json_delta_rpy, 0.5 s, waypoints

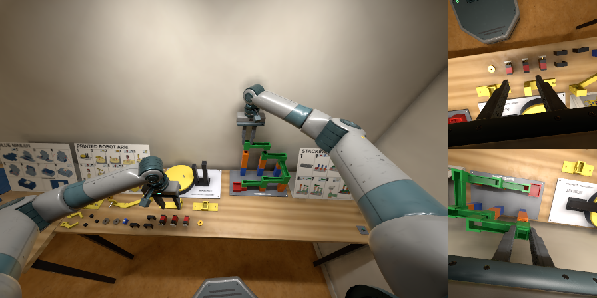R 735 -167 291, 0 0 -100, 10 100 0, 31. L 463 212 168, 0 0 -100, 9 100 0, 60. Base. Camera 140 -4 814, 72 -5 -69, -6 -100 0

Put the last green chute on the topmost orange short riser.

{"right": {"position": {"x": 0.6, "y": 0.4, "z": -24.5}, "rotation": {"roll": -0.1, "pitch": -0.1, "yaw": 0.0}, "grip": 0.17}, "left": {"position": {"x": -0.1, "y": 0.1, "z": 0.1}}, "base": {"forward": 0.0, "left": -0.1, "turn_left": 0.0}}
